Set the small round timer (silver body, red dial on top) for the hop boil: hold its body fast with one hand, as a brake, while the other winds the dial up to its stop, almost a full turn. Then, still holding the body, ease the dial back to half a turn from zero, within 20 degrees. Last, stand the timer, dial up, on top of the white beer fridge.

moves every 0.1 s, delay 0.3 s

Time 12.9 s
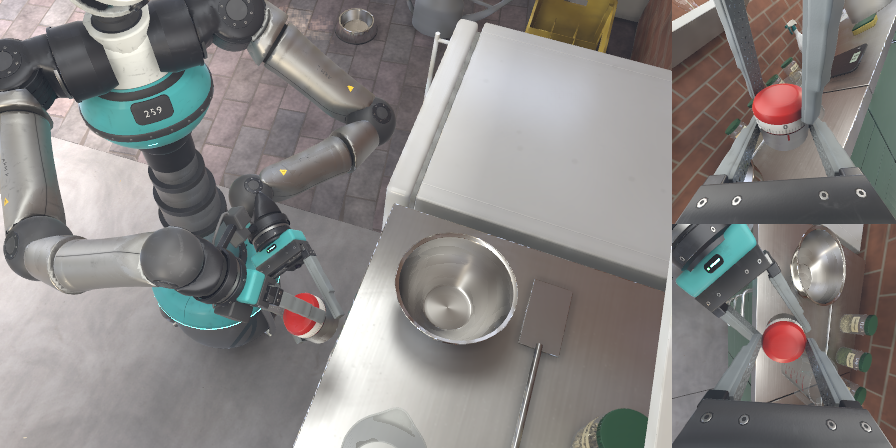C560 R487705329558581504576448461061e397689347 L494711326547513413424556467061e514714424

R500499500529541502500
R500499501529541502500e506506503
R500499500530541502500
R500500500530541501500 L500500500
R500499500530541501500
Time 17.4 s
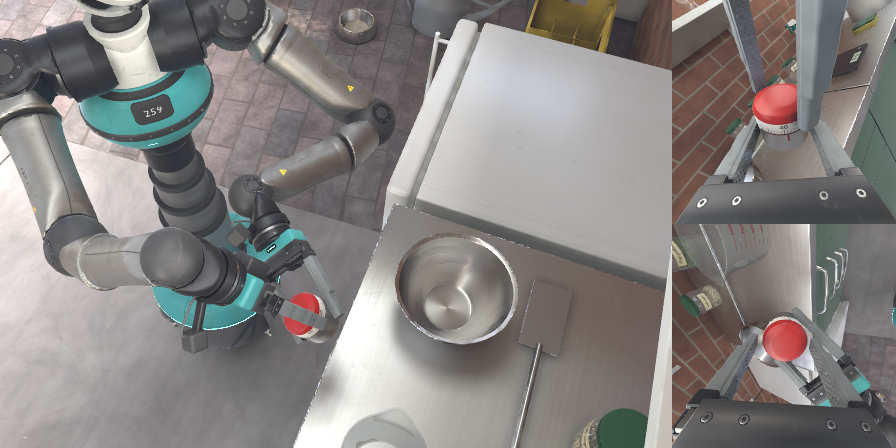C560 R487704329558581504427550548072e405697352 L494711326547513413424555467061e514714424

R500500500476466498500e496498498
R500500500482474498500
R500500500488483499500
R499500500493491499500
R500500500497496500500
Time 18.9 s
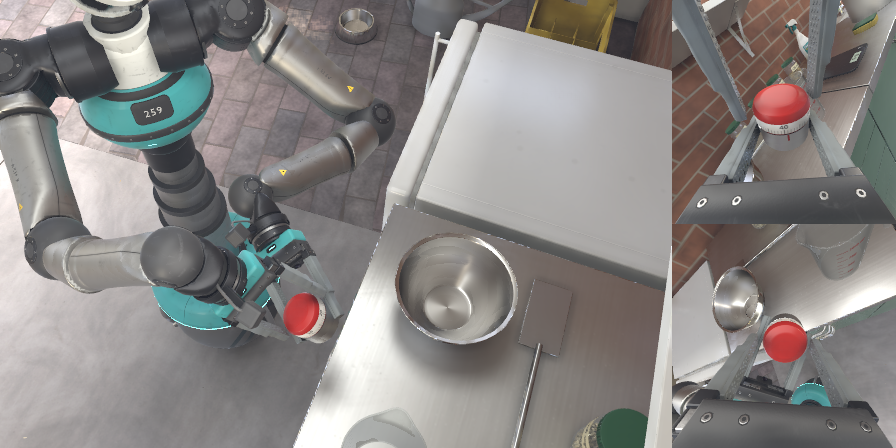C560 R487705329558581504435549442072e401694350 L494711326547513413424555467061e514714424

hold
R500500500
hold
hold
R501500500500500499492
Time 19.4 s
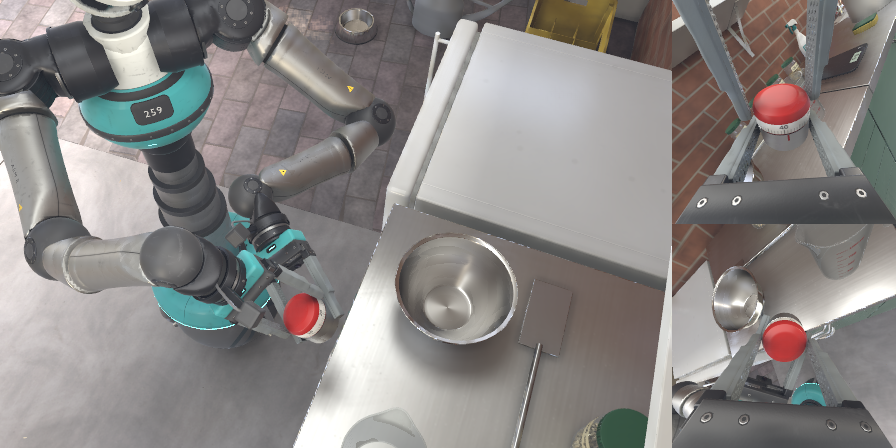C560 R486705329558581504435549442062e401694350 L494711326548513413424555467061e514714424

R500500500503504500500
R500500500507510500500
R501499500514519500500
R501499500521529501500
R500500500525535502500e506505504
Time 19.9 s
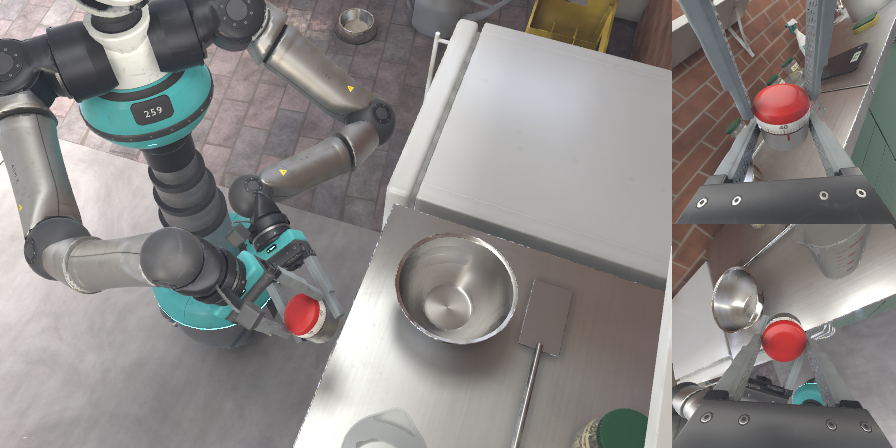C560 R487705329558581504434550444061e401694350 L494711326547513413424556467061e514714424

R500500500526537501500
R500500500527537501500
R501499500527537501500
R501499500526537502500
R500500500526537502500e508506506
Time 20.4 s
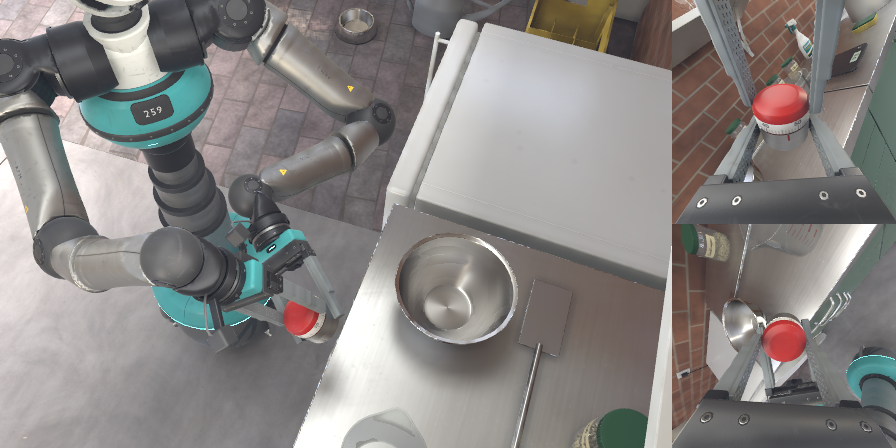C560 R487705329558581504419558506061e403696351 L494711326547513413424556467061e514714424

R500500500524534501500
R500500500521529501500
R500500500516523501500
R500500500512516500500
R500499500508512500500
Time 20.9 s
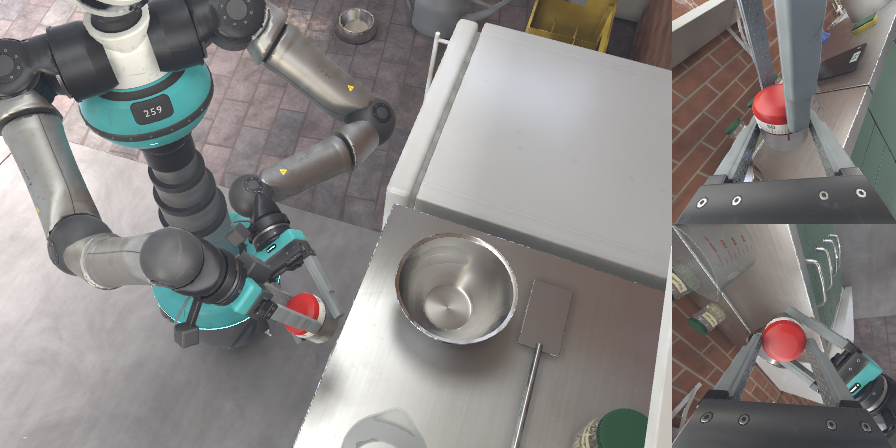C560 R487705329558581504447534577061e406698354 L494711326547513413424556467061e514713424

R500499500506509500500
R500500500505507500500
R500500500505506500500
R500500500505506501500
R500500500500500500500 L500500500499499500500
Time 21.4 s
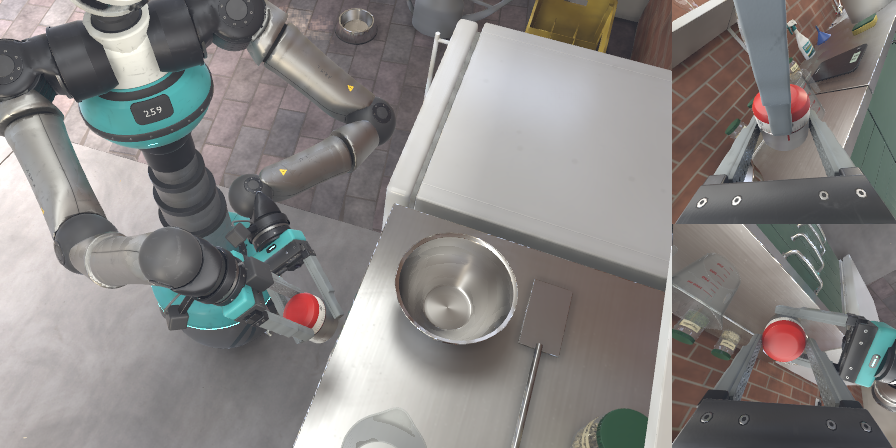C560 R487705329558581504472515595061e408699355 L494711326547513413424555467061e514713424

hold
hold
L500499500500500500500
hold
R500500500499499500500
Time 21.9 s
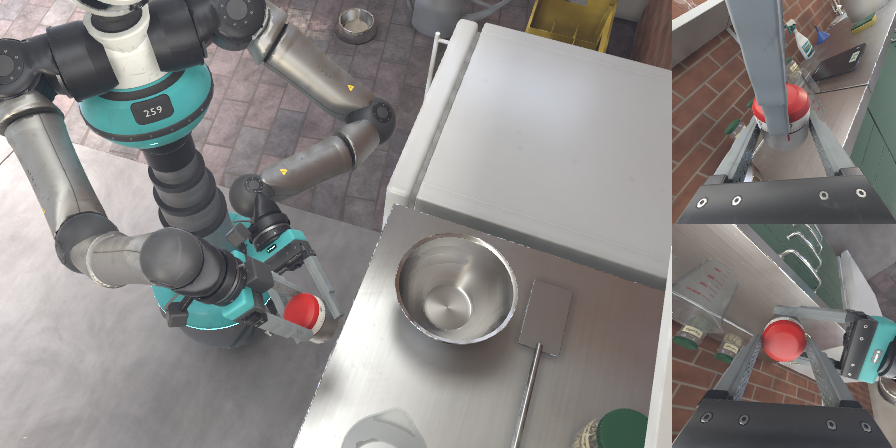C560 R487705329558581504476512596061e408700355 L494711326547514413423556467061e514714424

R500500500496494500500
R500500500491488499500
R500500500486480499500
R500500500481474499500
R500500500477468498500
